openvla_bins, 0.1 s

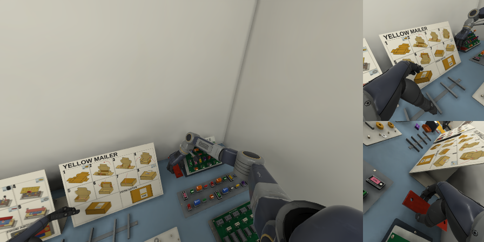R -31 302 755, 2 81 58, -93 23 -29, 36, tips 15 20 124, 24 71 126, 7 71 125, -10 41 58, -22 41 53. L -415 398 435, 53 60 60, 6 68 -73, 96, tips 15 12 123, 21 -106 124, 4 -106 125, -13 -107 122, -28 -104 102. Base. Camera 715, 0 -85 -53

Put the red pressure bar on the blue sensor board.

128 125 120 128 128 128 56 128 128 128 128 128 128 128 128 128 128 128 128 128 128 128 128 128 128 128 128 128 255 128 128 128 128 128 128 128 128 128 128 128 128 128 128 128 128 128 128
